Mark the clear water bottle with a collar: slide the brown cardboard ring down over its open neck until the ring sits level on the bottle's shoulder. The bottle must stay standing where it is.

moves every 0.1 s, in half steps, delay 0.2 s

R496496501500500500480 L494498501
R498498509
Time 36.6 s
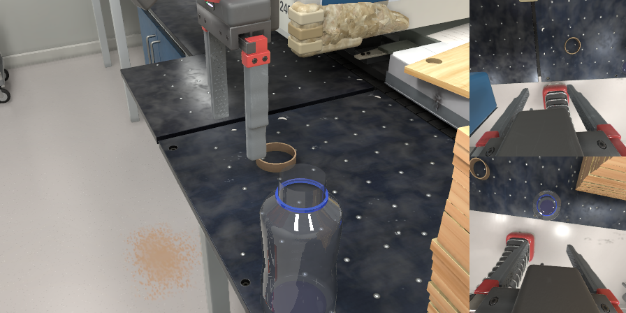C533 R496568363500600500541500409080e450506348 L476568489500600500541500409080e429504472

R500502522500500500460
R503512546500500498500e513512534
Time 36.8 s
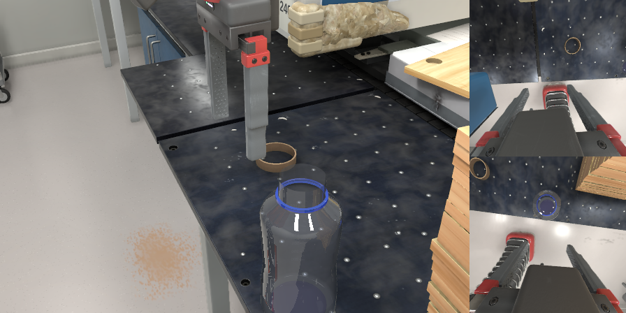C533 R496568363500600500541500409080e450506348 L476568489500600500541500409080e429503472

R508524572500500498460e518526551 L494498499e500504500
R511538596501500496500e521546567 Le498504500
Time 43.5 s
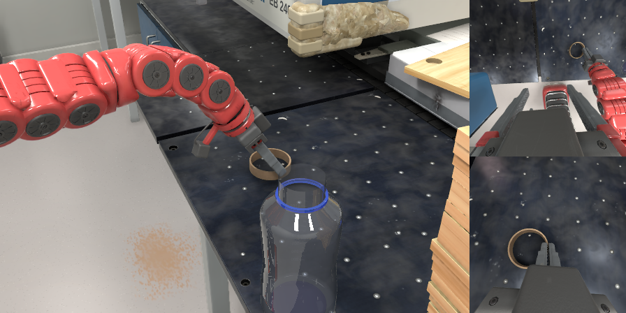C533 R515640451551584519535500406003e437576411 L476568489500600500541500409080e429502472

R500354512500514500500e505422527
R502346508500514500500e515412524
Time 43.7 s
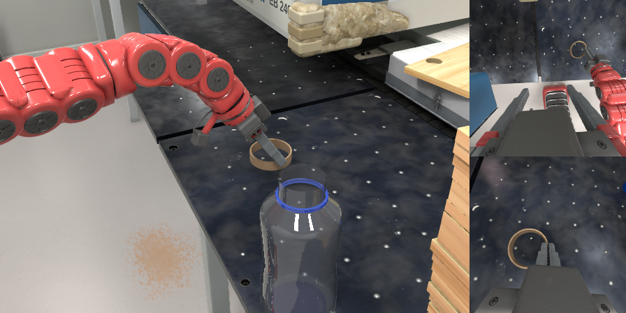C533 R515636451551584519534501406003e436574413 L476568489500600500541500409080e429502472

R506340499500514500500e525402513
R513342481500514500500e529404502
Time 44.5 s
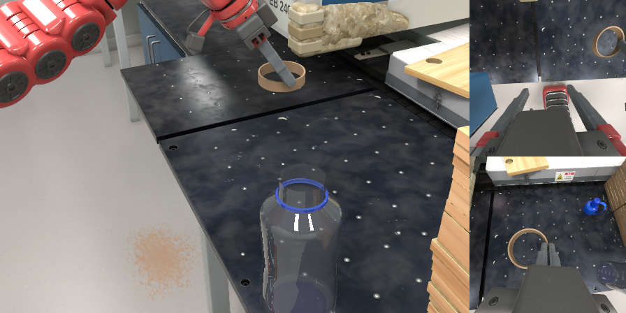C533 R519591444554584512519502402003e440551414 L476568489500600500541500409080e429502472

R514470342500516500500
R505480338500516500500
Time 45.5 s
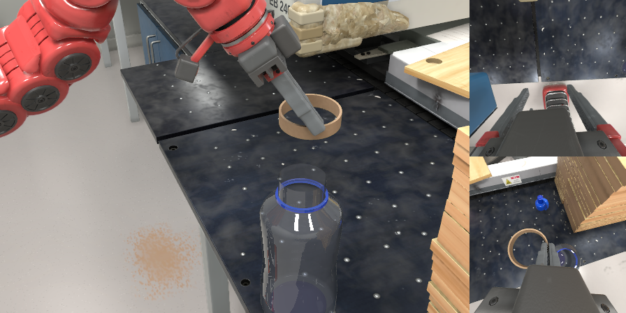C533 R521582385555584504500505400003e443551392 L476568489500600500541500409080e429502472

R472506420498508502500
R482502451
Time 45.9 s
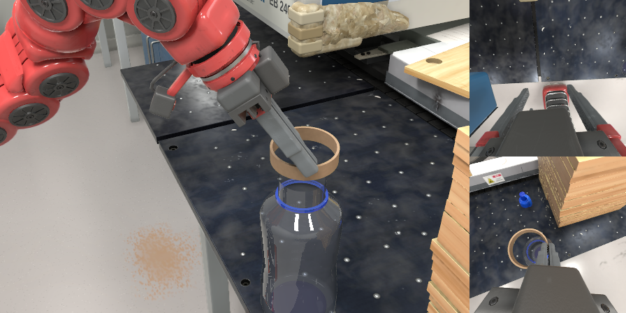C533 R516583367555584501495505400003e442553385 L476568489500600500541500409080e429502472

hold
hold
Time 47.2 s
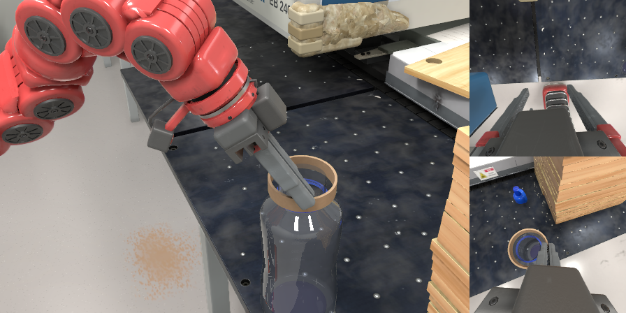C533 R516592363554584501494506400003e441558383 L476568489500600500541500409080e429502472

R496516501
R496508501
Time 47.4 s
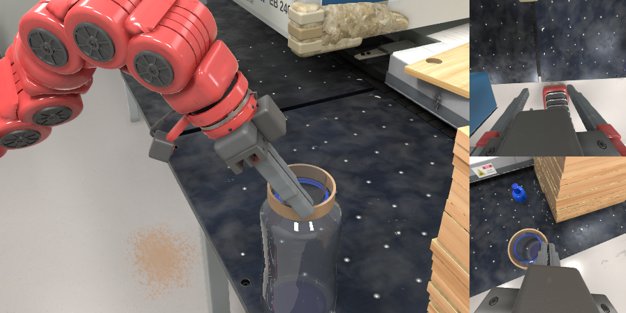C533 R516595363554584501493506400003e440560383 L476568489500600500541500409080e429502472

R496502501500500500510
R498500500500500500506
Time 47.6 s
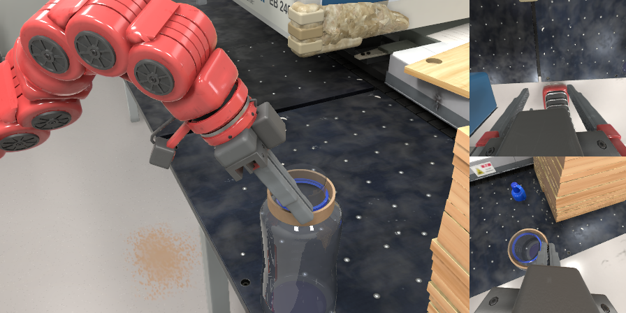C533 R516596363554584501493506400003e440561383 L476568489500600500541500409080e429502472

R498496500
R498490500
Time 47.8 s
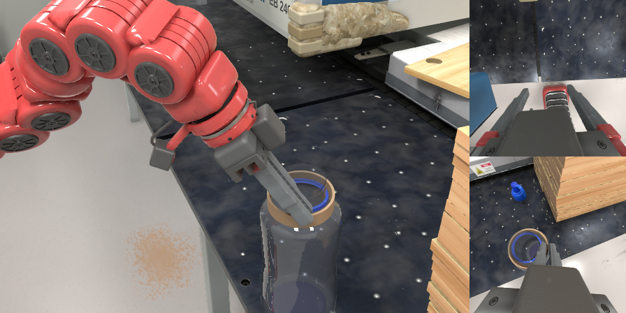C533 R516597363554584501493506400012e440562383 L476568489500600500541500409080e429502472

R496480501
R496474501
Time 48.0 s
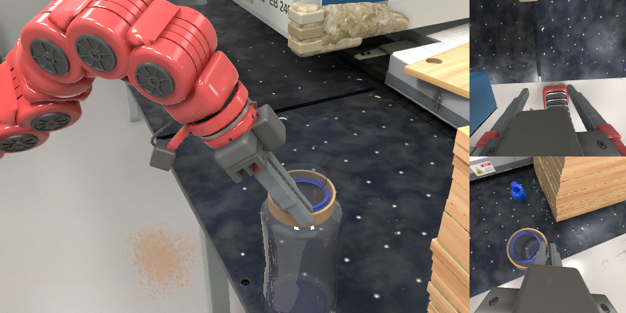C533 R516597363554584501493506400007e440562383 L476568489500600500541500409080e429502472

R498472500
R498478500
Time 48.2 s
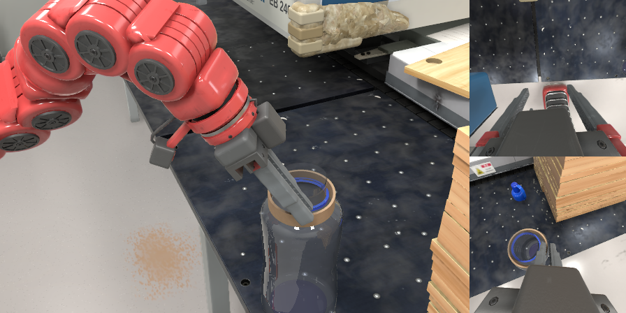C533 R516596363554584501493506400007e440561383 L476568489500600500541500409080e429502472

hold
hold
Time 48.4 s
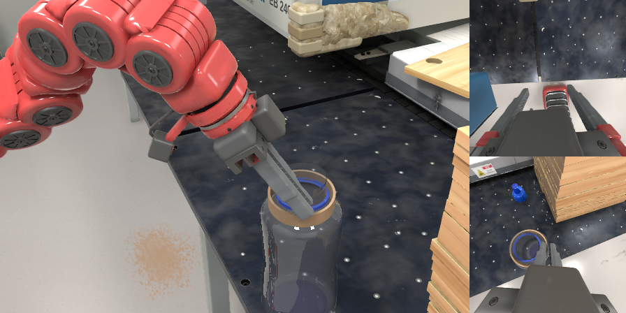C533 R516594363554584501493506400007e440560383 L476568489500600500541500409080e429502472

hold
hold
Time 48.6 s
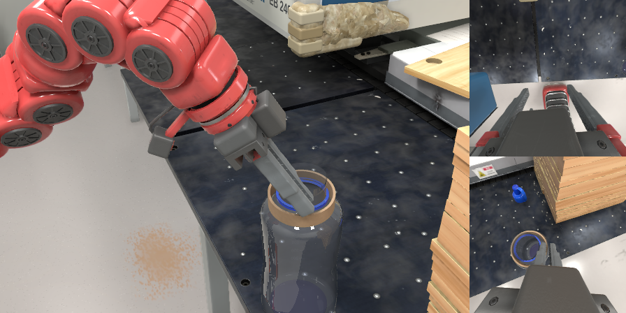C533 R516593363554584501493506400007e441559383 L476568489500600500541500409080e429502472

R494496489
R490496480
R488498472
R486500472
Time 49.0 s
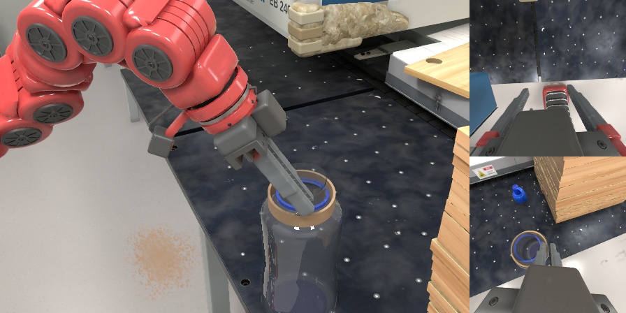C533 R516593363554584501493506400007e441559383 L476568489500600500541500409080e429502472

R490510480
R492520489
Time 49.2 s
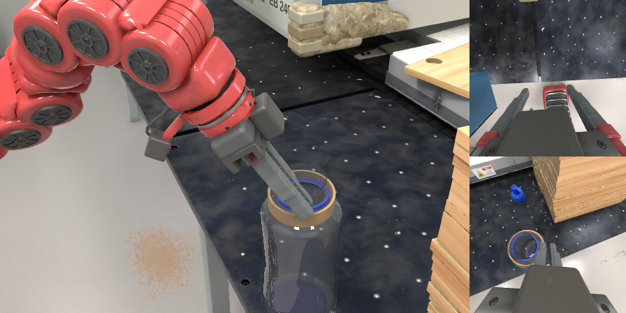C533 R515593361555584501493506400007e441560382 L476568489500600500541500409080e429502472

R496526499
R497526505
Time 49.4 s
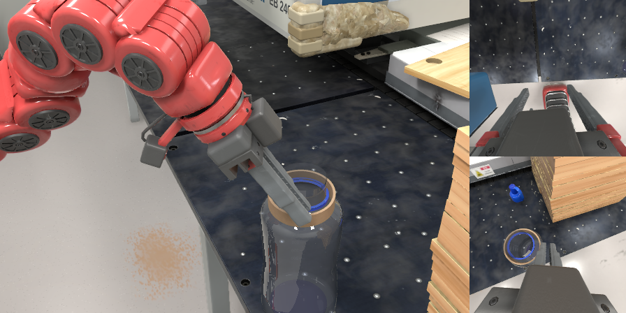C533 R514593359555584501493506400007e441560380 L476568489500600500541500409080e429502472

R498516511
R498506513
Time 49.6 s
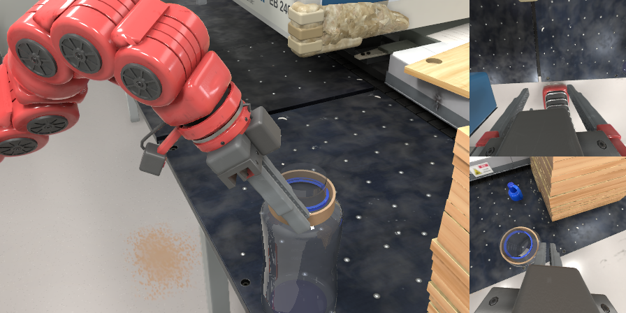C533 R514595358554584501493506400007e440561380 L476568489500600500541500409080e429502472

R499496515
R498492513
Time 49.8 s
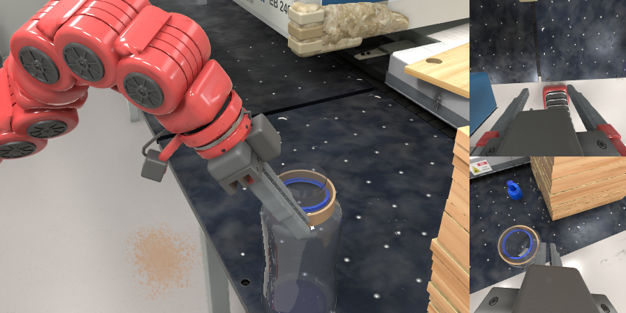C533 R514597359554584501493506400007e440563380 L476568489500600500541500409080e429502472

R498490509
hold
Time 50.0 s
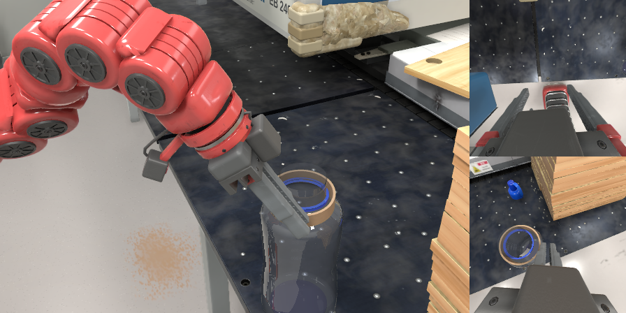C533 R514598360554584501493506400007e439563381 L476568489500600500541500409080e429502472

hold
hold
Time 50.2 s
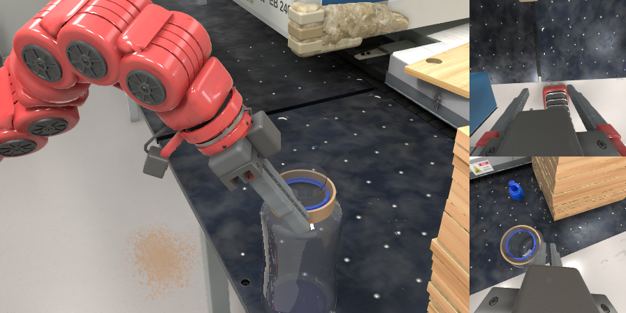C533 R514597361554584501493506400007e439563382 L476568489500600500541500409080e429502472

hold
R491490494e498492500
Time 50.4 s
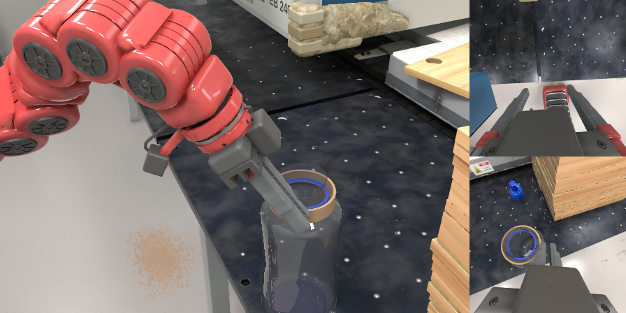C533 R514597361554584501493506400007e440562382 L476568489500600500541500409080e429502472

R479480486e497484505
R459458478e492468510 Le500510502
R438440474500500500523e489456518 Le500508502
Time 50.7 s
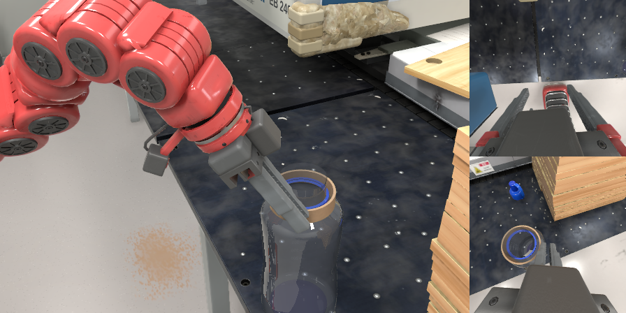C533 R514597361554584501493506400007e439562382 L476568489500600500541500409080e429502472

R420428477e486442531
R413424484500500500540e479426541
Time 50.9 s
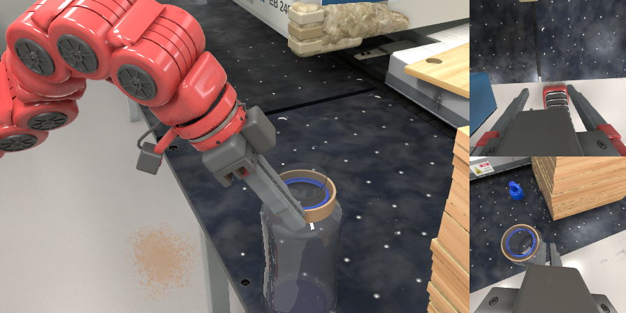C533 R513595360555584501493506400007e439560382 L476568489500600500541500409080e429502472

R425434492500500502540e479426539
R441454499500500502540e482438532
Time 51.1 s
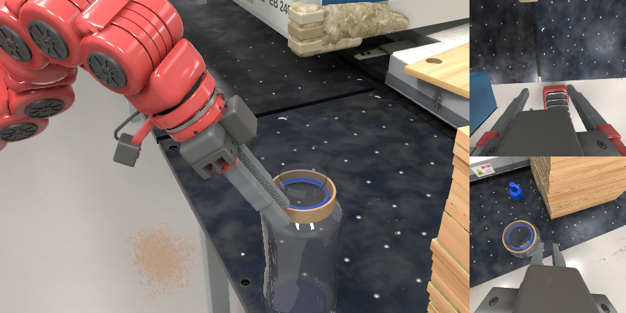C533 R508591357555584501493506400017e438557384 L476568489500600500541500409080e429503472

R462474501501500504527e489460518
hold
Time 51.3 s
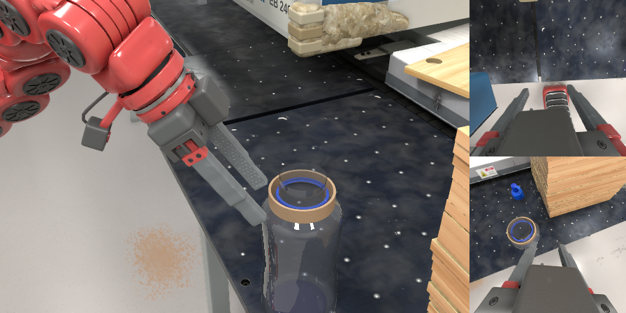C533 R501584356556583501493506400053e436551388 L476568489500600500541500409080e429503472

R490492500
hold
